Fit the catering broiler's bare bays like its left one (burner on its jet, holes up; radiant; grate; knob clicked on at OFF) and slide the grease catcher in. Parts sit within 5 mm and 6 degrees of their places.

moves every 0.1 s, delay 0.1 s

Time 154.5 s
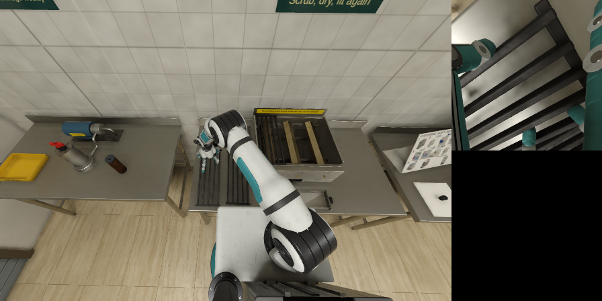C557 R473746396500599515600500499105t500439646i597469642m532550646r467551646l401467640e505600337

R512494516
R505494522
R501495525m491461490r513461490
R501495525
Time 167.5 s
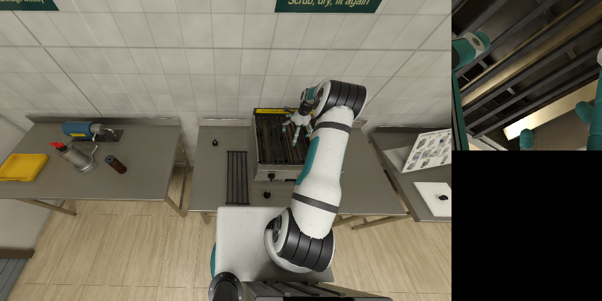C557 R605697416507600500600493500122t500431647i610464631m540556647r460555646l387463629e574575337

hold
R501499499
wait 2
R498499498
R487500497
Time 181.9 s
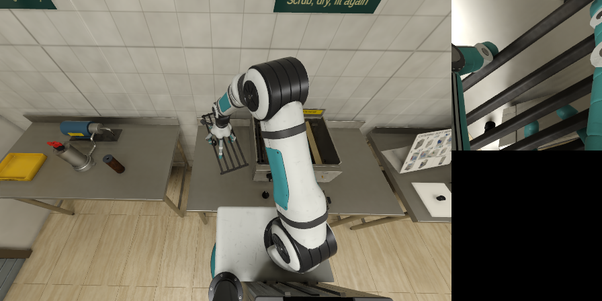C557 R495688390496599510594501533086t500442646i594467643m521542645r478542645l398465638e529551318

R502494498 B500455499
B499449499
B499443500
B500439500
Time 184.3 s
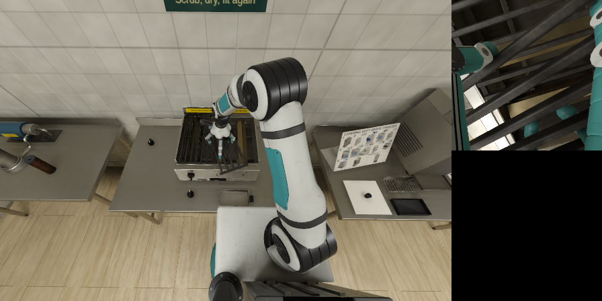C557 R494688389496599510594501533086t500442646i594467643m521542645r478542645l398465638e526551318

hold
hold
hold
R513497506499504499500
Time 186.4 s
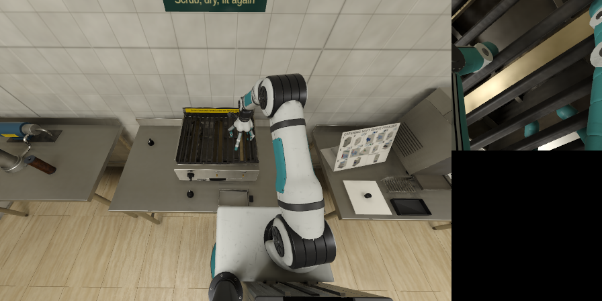C557 R524704410498600500600502501086t500442646i593467643m522542645r478542645l398465638e538570337

R500500503500500503500
R499507508500500506500
R500510510500500507500
R501510509501500507500
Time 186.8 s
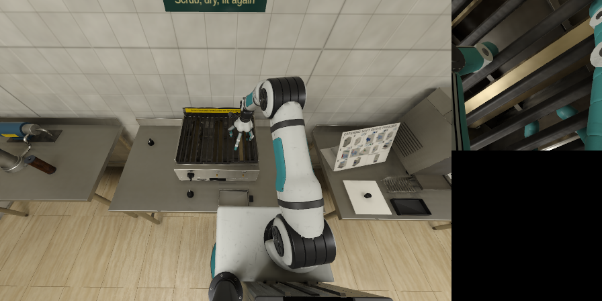C557 R523709413490599500599510501086t500442646i593467643m522542645r478542645l398465638e540575340

R504509505501499505500
R506508501
R505506498
R502504498
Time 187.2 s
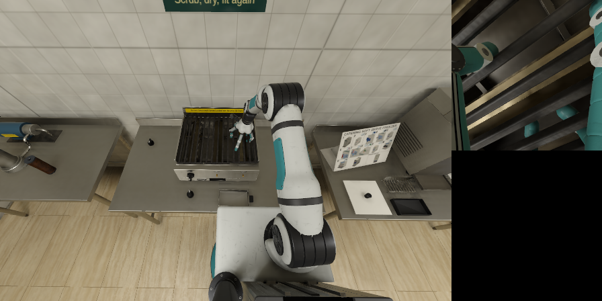C557 R524716415485599500599515501086t500442646i593467643m522542645r478542645l398465638e541581343

R500500499500500499500
R498496499
R496495499
R494495498
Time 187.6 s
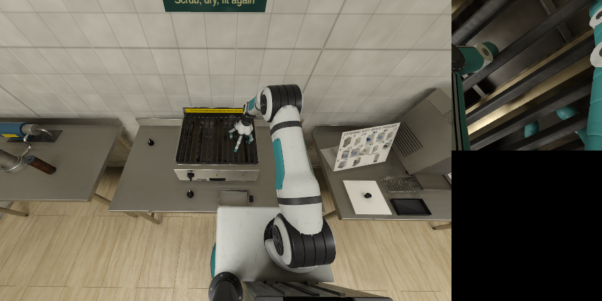C557 R523717415485599501599515501086t500442646i593467643m522542644r478542645l398465638e540582343

R495495499
R498500499500500500500t500521496m496488498r505488498l501501501
R500501499t500507499i499500500m499495500r501494500
R501502498t500499500i500499500m500499500r500499500l500499500
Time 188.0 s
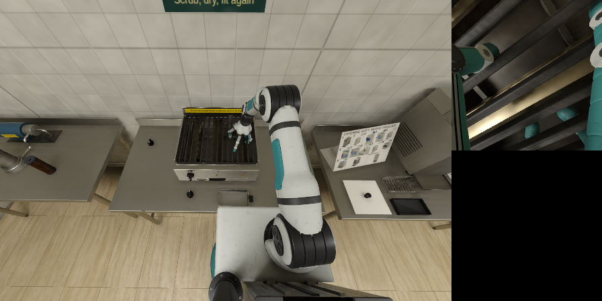C557 R522718416485599501599515501088t500443646i593467643m521544644r478544645l398465638e540583344

Rt500498500m501499500
R501501498r500498500
R501501498t500499500m501498500r500498500l500501500
Rt500497500i500501500m503500500r499500500
Rt500493500i505500497m508504501r493504501l498501499
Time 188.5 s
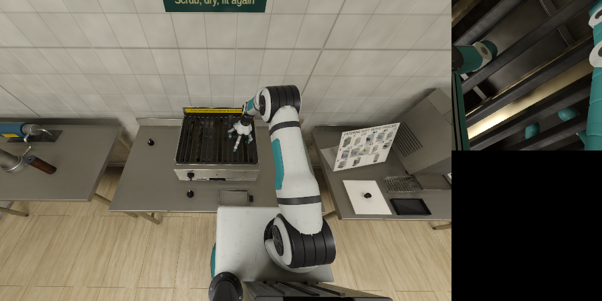C557 R522718416485599501599515501093t500440646i593466643m522546644r476546645l399465638e540583344

Rt500493500i511500493m513509501r488509501l492500494
Ri513500492m514509501r487509501
Rt500494500i514498490m512506501r489506500l492500494
Rt500493500m511504500r491503500l490499490
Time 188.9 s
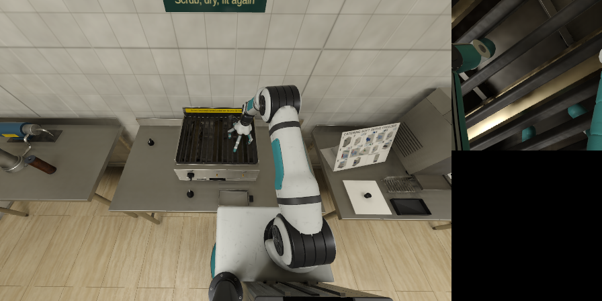C557 R522718416485599501599515501111t500437646i607466635m536552646r464552647l393465635e540583344

Rt500493500i506498495m508502500r493502500l493498493
R502500498500500498500t500490500m507504500r494504500l496498496
R503497498499500492500t500487499m506507499r494507499l498498498
R503494498499500487500t500487499r496508499
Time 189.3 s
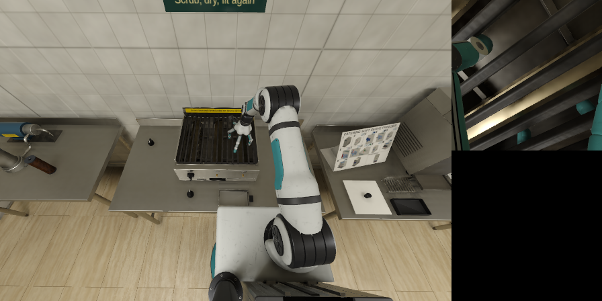C557 R523718416490600500600510501122t500432647i613464629m545554647r457553647l389464631e539583344

R502494499500500485500t500488498
R501493499500500488500t500489498
R500491499500500493500m500504500r500505499
R499487499m496500500r502503499
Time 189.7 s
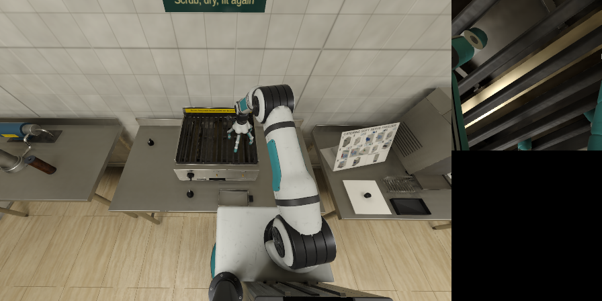C557 R524714416505600500600495501132t500426647i613464630m547558646r455558646l387463629e535581343

R499484498m494498500r503502499
R499480498500500499500r503500500
R499472499t500494499m497498501r503497501
R499466499t500496499r502496501
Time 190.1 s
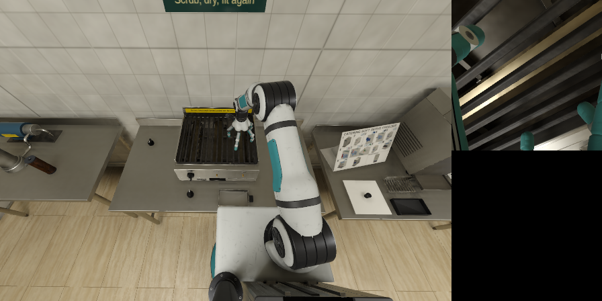C557 R524706416507600500600493501132t500421645i613464630m541556646r458559646l387463629e535576340

R500469499t500504501
R501477499t500508501m499499500
R501488499t500509501
Rt500507501
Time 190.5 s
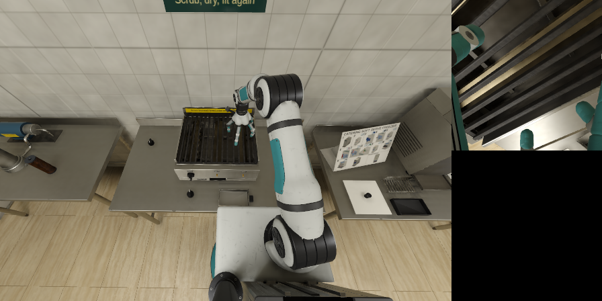C557 R524696416507600500600493501124t500427646i613464630m540555647r459556647l387463629e535570337

Rt500504500
Rt500502500
R502503499500500501500
R503512498500500503500
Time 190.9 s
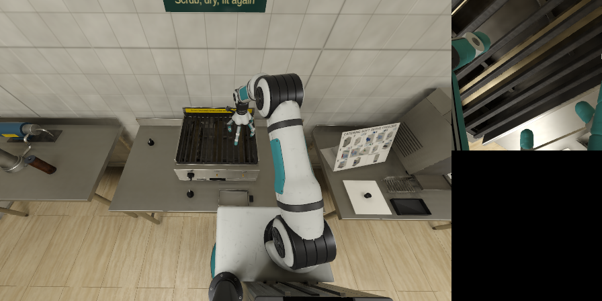C557 R524697416507600500600493501122t500431647i613464630m540555647r459556647l387463629e535570337

R504520497500500504500
R505524497500500504500
R504523497500500504500
R502518499
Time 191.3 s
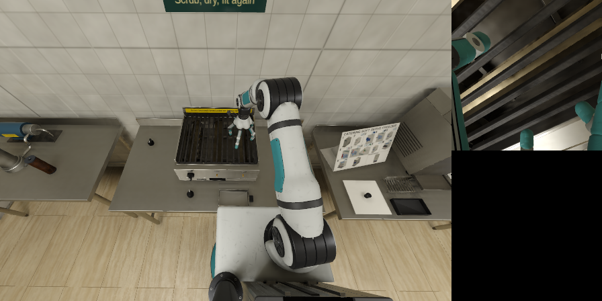C557 R525707415501600499600499501122t500431647i613464630m540555647r459556647l387463629e537576340

R501513499
R501511499
R501509498t500502500m498498500r502497500
R501505499t500506500m496495500r504495500
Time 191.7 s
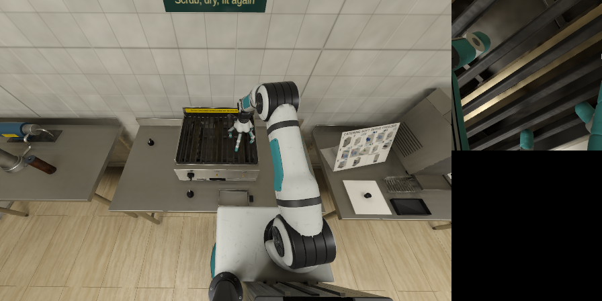C557 R525713415500600500600500501121t500432647i613464630m540555647r460556647l387463629e537579342

Rt500509500m495493500r505492500
Rt500510500m494492500r506491500
Rt500501500m498497500r502497500
R499499499t500519498i498500502m489484498r511484498l502501502
R497500499t500537492i495501504m481471494r520472494l505502504
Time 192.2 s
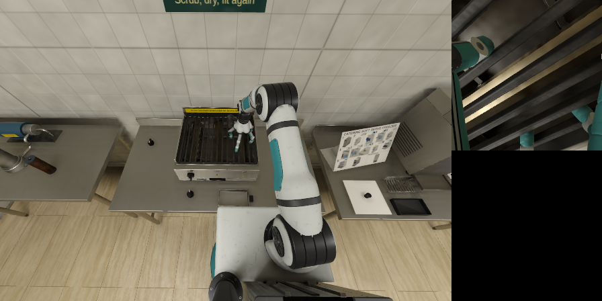C557 R525713415500600500600500501111t500436647i613464630m536551647r463551647l387463629e537580342

R496500499t500545487i493502506m476465490r524465490l507503506
R495499499i494502505m479464490r521464490l506502505
R494500500t500546485i494502505m479459487r520459488l506502505
R495500500t500545486i494502505m482459488r518459488l506502505
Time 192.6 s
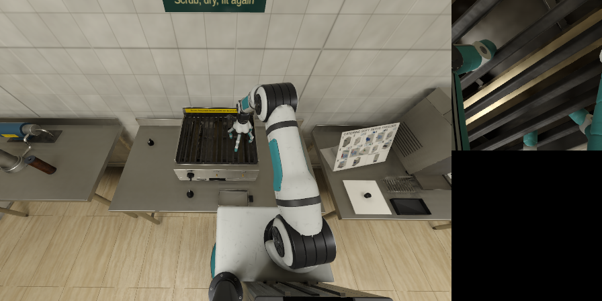C557 R524713415500600500600500501105t500440646i606466635m531552646r469552646l394466635e536580342

Rt500544486i494502504m483459488r517459488l506502504
Rt500528495i498501502m489474496r511474496l502501502
R502499499t500505500i503499498m498496500r502496500l499500499
R503499499t500499500m500501500r500501500l497499498
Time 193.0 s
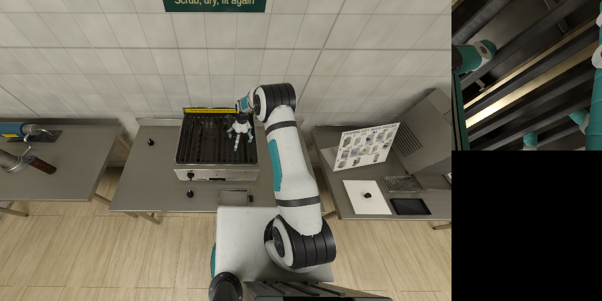C557 R523713415500600500600500501105t500439646i601467639m531552646r469552646l399467639e536580342

R503500499
Rt500501500m501501500r499501500l497500498
Rt500501500l499500499
Rt500498500m503503500r497503500l498500499
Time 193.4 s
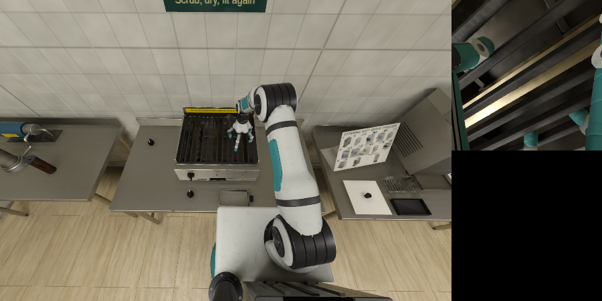C557 R524714415500600500600500501110t500436646i604466637m532554646r468554646l396466637e536580342

Rt500494500i504499497m506504500r494504500l497499498
Rt500494500i505499496m507502500r494502500l495499496
Rt500496500i505499496m506502500r494502500l493498494
Rt500500501i504499496m506502500r494502500l496499496
Ri504499496m505502500r495502500
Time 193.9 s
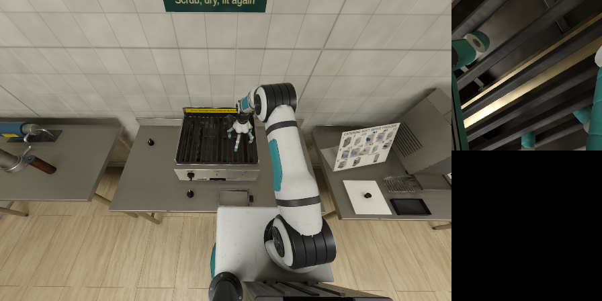C557 R524714415500600500600500501119t500430646i609465633m538554647r462554647l391465633e536580342

Ri504499496r496502500l497499497
R501496499i502499498
R501490499i505498496r498503500
R501486499i502499498
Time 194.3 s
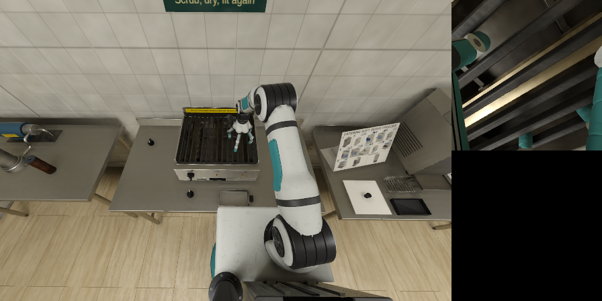C557 R524713415500600500600500501123t500431647i608465633m542555647r458555647l388464630e536579342

R501486499i504499496m499500500r501500500
R501482499m498500500r502499500
R501475499i502499498
R501471499
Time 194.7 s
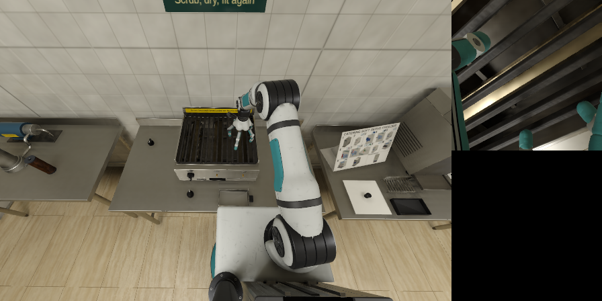C557 R524706415500600500600500501123t500431647i612464630m541556647r458556647l388464630e537574339

R501474498m499499500
R501483499
R501492499r501500500
hold
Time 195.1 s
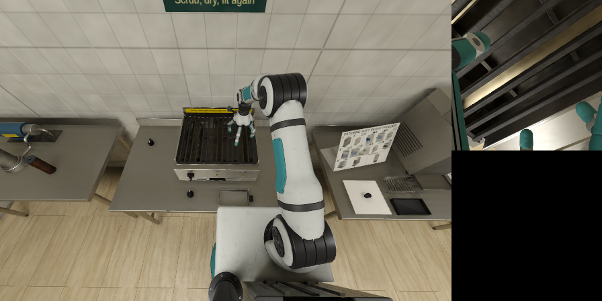C557 R524697415500600500600500501122t500431647i613463629m540556647r459556647l388464630e537569337

hold
R501490499t500501500m499499500r501499500
R501480499t500505500m497496500r503496500
R501478499t500508500m495493500r505493500
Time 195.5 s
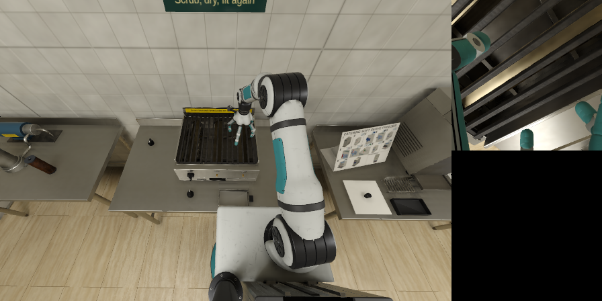C557 R524694415500600500600500501121t500432647i613463629m540555647r460555647l388464630e537567335

R501482499t500510500m494491500r506492500
R501489500t500508500m493491500r506491500
R501496499t500506500m493491500r506491500
Rt500504500m493491500r507490500
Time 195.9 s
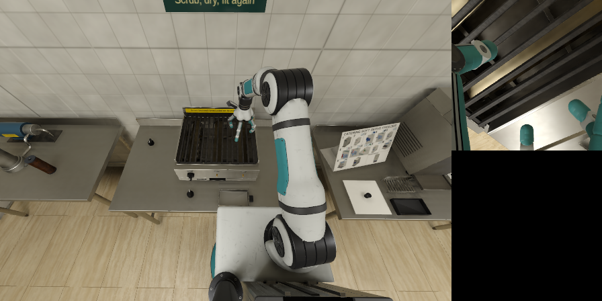C557 R524688415500600500600500501098t500443647i613463629m533545647r467546647l388464630e538565334

Rt500505500m493490500r507490500
Rt500508500m493490500r507490500
Rt500510500m493490500r507491500
Rt500511500m493490500r507491500
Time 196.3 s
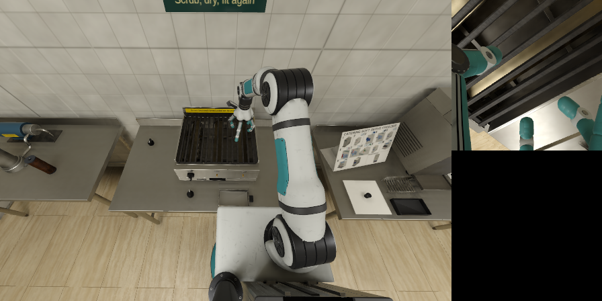C557 R524688415500600500600500501074t500450647i613463629m525534647r475535647l388464630e538565334

Rt500511500m493490500r507490500
Rt500511500m493490500r507490500 B500502500
Rt500511500m493491500r507490500 B500506500
Rt500511500m497495500 B500513500
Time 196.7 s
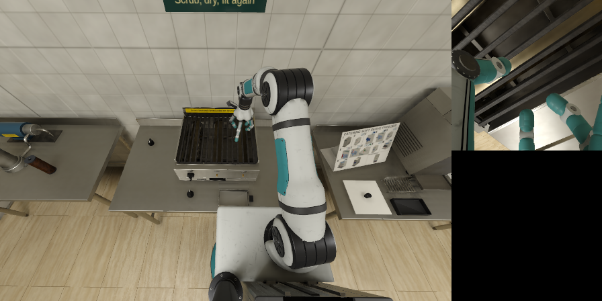C557 R524688415500600500600500501046t500464647i613463629m516523647r483524647l388464630e537565334

Rt500511499m496495499r504495499 B500521500
Rt500506499r503496499 B500529500
Rt500506500 B500535500
Rt500505500m499499500 B500540500
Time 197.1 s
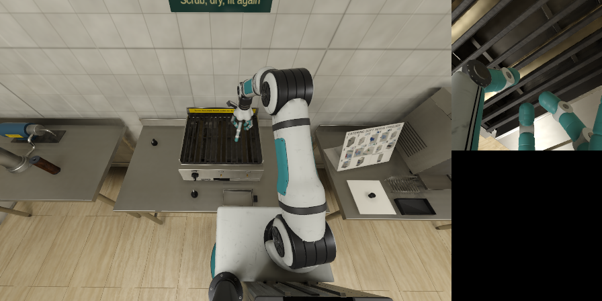C557 R523688415500600500600500501029t500475646i613463629m512517646r488517646l388464630e535565334

Rt500501500 B500545499
Rt500506497i498501502m496495498r504495498l502500502 B501550499
Rt500501500i500501500m500499500r500500501l499500499 B501554500
Rt500505498i499501501m498497498r502497498l501500501 B500558500
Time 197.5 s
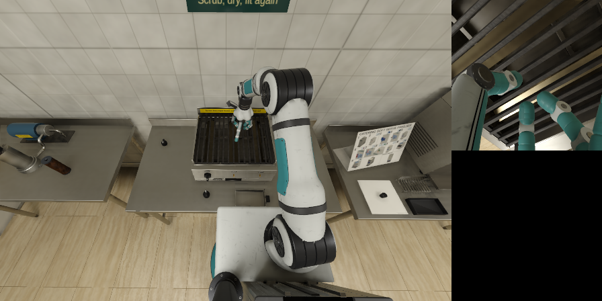C557 R524688415500600500600500501020t500481645i612464630m510515646r490514646l388464630e534565334

Rt500499501i501499499m502502501r498502501l500500499 B500561500
Ri501499499l498499498 B500563500
B500564500
Rt500499501 B500564499
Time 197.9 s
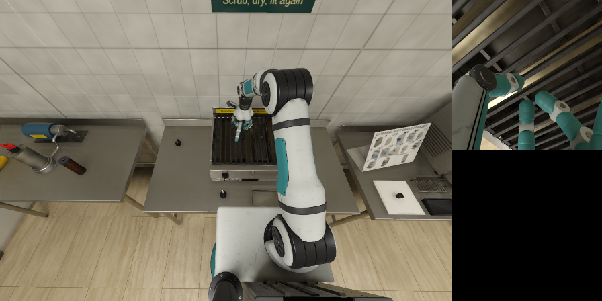C557 R524688415500600500600500501022t500481646i613463629m511515646r489515646l389464631e534565334

R501499499l499500499 B500564499
B500563500
B501561500
B501558500
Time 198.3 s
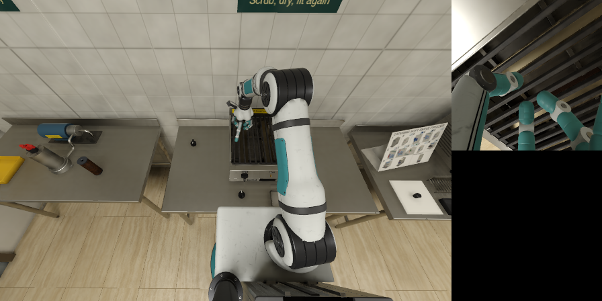C557 R524688415500600500600500501024t500480647i613463629m512516646r488516646l388464630e535565334

B500554499
B500550499
B500545500
B500540500
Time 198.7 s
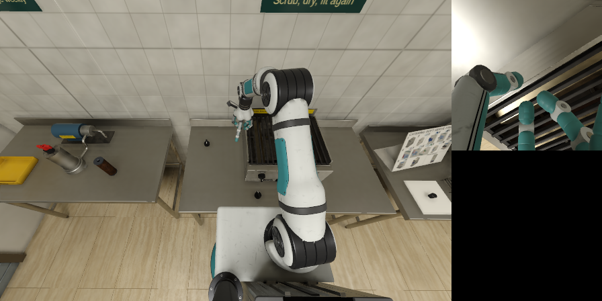C557 R524688415500600500600500501024t500480647i613463629m512516646r488516646l387464629e536564334

B500534500
B500528500
B500521500
B500514500
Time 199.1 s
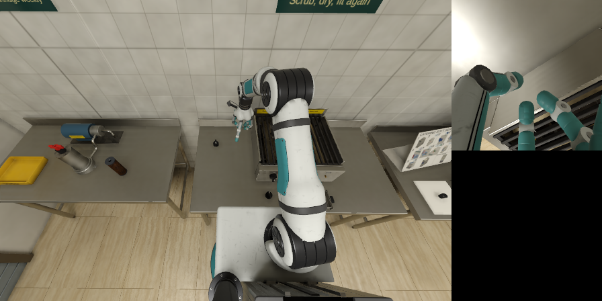C557 R525688415500600500600500501024t500480647i613463629m512516646r488516646l387464629e538564334

B500507500
hold
hold
hold
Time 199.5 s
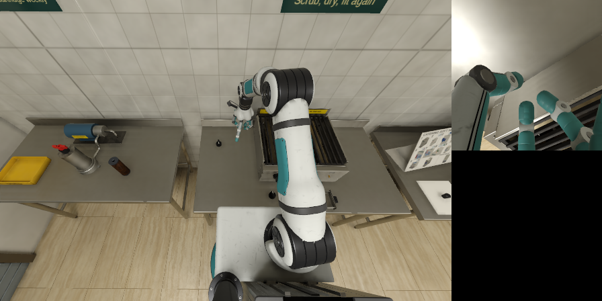C557 R524688415500600500600500501024t500480647i613463629m512516646r488516646l387464629e538565334

hold
R500499499
R501500499
R502504499e500506501
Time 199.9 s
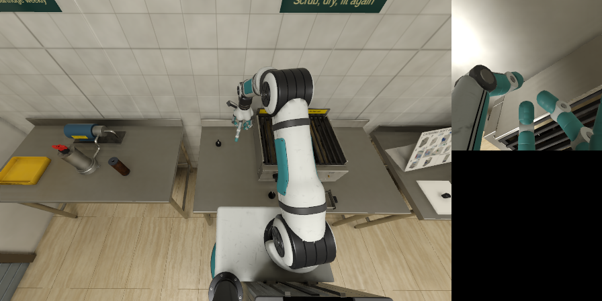C557 R524688415500600500600500501024t500480647i613463629m512516646r488516646l387464629e538565334

R501509499e500511501
R501513499e500516500
R501517499e500520500
R501521499e500523501
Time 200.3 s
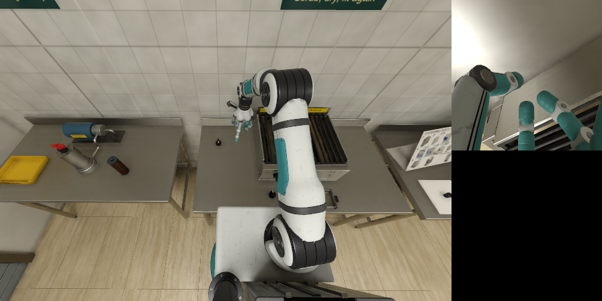C557 R524688415500600500600500501024t500480647i613463629m512516646r488516646l387464629e538566334

R501525499e500525503
R501524499e500524502
R501521499e500522501
R501518499e500521500
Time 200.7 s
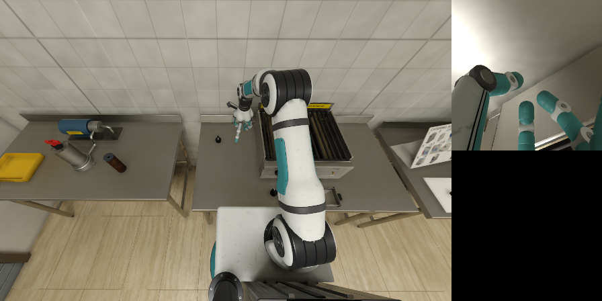C557 R524690415500600500600500501024t500480647i613463629m512516646r488516646l387464629e538567335

R501519498e500521500
R501520498e500522501
R501518499e500521501
R501519499e500521501
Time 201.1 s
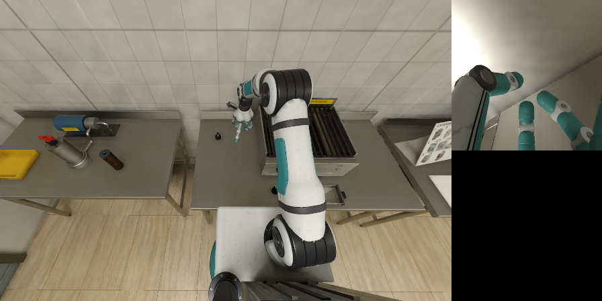C557 R524690415500600500600500501024t500480647i613463629m512516646r488516646l387464629e538567335

R501518499e500521501
R501518499e500521500
R501518499e500522500
R501522499e500523501
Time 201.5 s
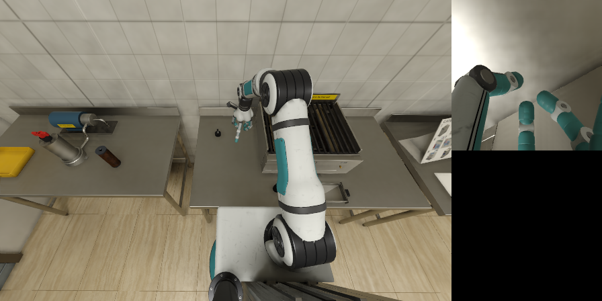C557 R524689415500600500600500501024t500480647i613463629m512516646r488516646l387464629e538567334

R501520499e500522501
R501518499e500521501
R501518499e500521501
R501520499e500522501
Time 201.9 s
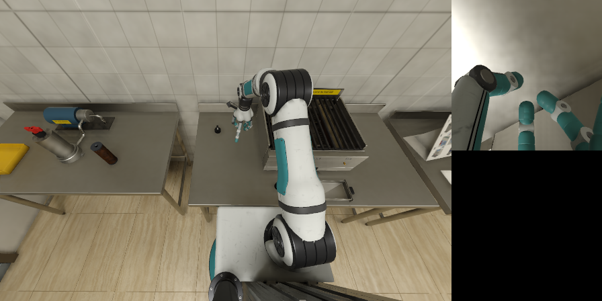C557 R524689415500600500600500501024t500480647i613463629m512516646r488516646l387464629e538567335

R501520499e500522501
R501519499e500521501
R500518499e500520501
R500517499e500520501
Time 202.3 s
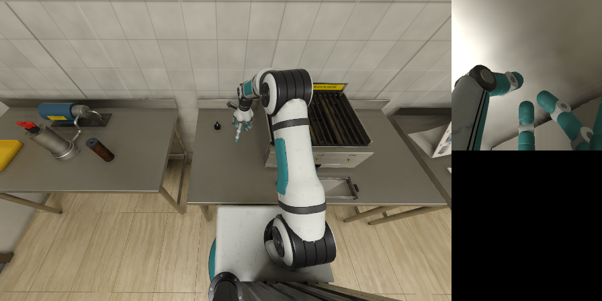C557 R524690415500600500600500501024t500480647i613463629m512516646r488516646l387464629e538567335

R501516499e500520500
R501513499e500519499
R501509499e500514499
R501504499e500508500
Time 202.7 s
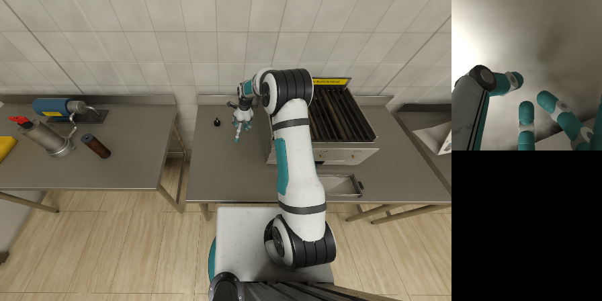C557 R524688415500600500600500501024t500480647i613463629m512516646r488516646l387464629e538565334

hold
hold
R500499500500499500500
R497499501500492500500
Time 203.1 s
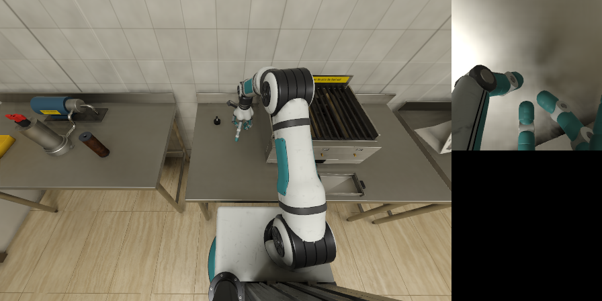C557 R524687415500600500600500501024t500480647i613463629m512516646r488516646l387464629e538564334

R494498502500484500500
R491496504500475500500
R488495505500468501500
R487495505500465501500
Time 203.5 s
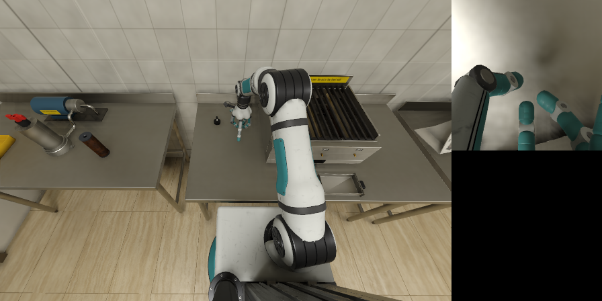C557 R520686417500600500595500530024t500480647i613463629m512516646r488516646l387464629e536566334

R486495506500465500500
R486495506501465500500
R487495505500465500500
R487495505500465500500
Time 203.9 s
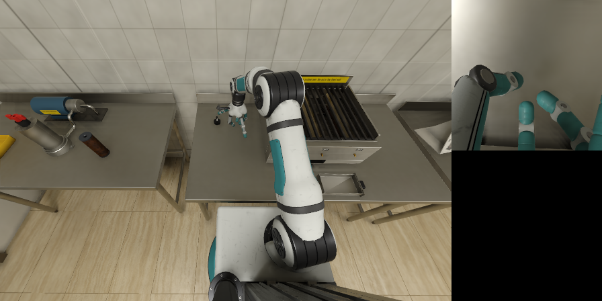C557 R514684420500600500566500575024t500480647i613463629m512516646r488516646l387464629e533568335

R486495506500465501500
R486494506500464501500
R487494506500464500500
R487495505500465500500
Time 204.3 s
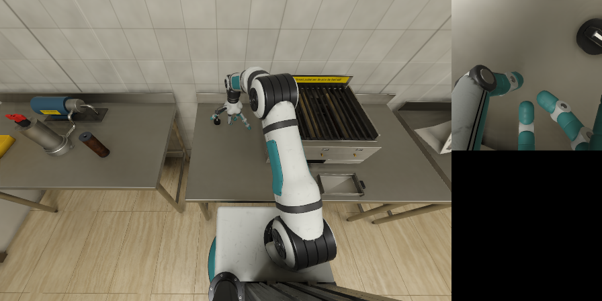C557 R508682422500600500517500598024t500480647i613463629m512516646r488516646l387464629e530570336

R486495505500465500500
R487494506500465501500
R487495506500465501500
R487495506501465500500
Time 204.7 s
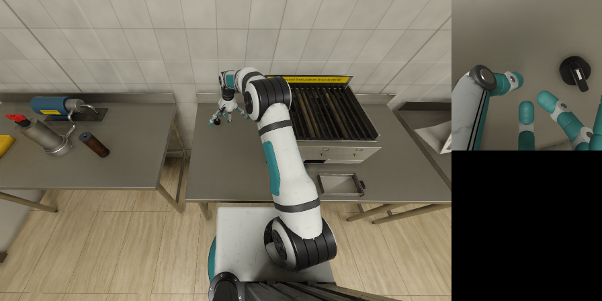C557 R501680425500600499464501593024t500480647i613463629m512516646r488516646l387464629e527574337

R486494505501465500500
R486495505500465500500
R487495505500465500500
R487494506500464500500
